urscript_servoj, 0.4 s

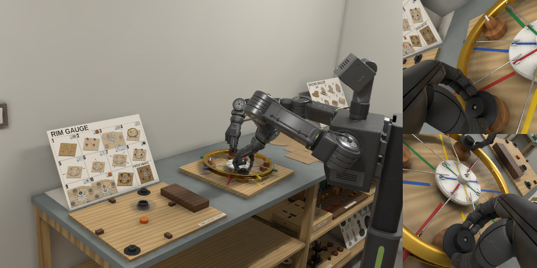R joints 89 39 -99 51 130 -80 -89, 598 -271 80, 1 -6 -100, -9 99 -6, 34, tips 13 16 104, 20 63 106, 5 63 105, -9 34 56, -18 33 50. L joints 113 1 -121 104 76 -74 126, 471 -44 81, -5 -2 -100, -94 -34 5, 34, tips 13 -16 104, 20 -63 105, 5 -63 105, -8 -34 55, -18 -33 50. Torso joints 711. Base. Camera -43 1626 787, 38 -87 -31, -91 -42 7
servoj([1.5559, 0.6875, -1.7320, 0.8912, 2.2633, -1.3903, -1.5614]) # right
rq_move(146) # right
set_thumb([0.013, 0.016, 0.104]) # right
set_index([0.020, 0.063, 0.106]) # right
set_middle([0.005, 0.063, 0.105]) # right
set_ring([-0.009, 0.034, 0.056]) # right
set_little([-0.018, 0.033, 0.050]) # right
servoj([1.9675, 0.0094, -2.1092, 1.8073, 1.3188, -1.2838, 2.1917]) # left
rq_move(148) # left
set_thumb([0.013, -0.016, 0.104]) # left
set_index([0.020, -0.063, 0.105]) # left
set_middle([0.005, -0.063, 0.105]) # left
set_ring([-0.008, -0.034, 0.055]) # left
set_little([-0.018, -0.033, 0.050]) # left
set_torso([0.711])
set_base([0.000, 0.000, 0.0000])

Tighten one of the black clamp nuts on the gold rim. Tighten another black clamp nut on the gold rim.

servoj([1.5559, 0.6875, -1.7329, 0.8934, 2.2620, -1.3882, -1.5592]) # right
rq_move(174) # right
set_thumb([0.013, 0.020, 0.104]) # right
set_index([0.020, 0.056, 0.106]) # right
set_middle([0.005, 0.058, 0.105]) # right
rq_move(171) # left
set_thumb([0.013, -0.020, 0.104]) # left
set_index([0.020, -0.059, 0.105]) # left
set_middle([0.005, -0.058, 0.105]) # left
set_ring([-0.009, -0.034, 0.055]) # left
set_base([0.000, 0.000, -0.0001])
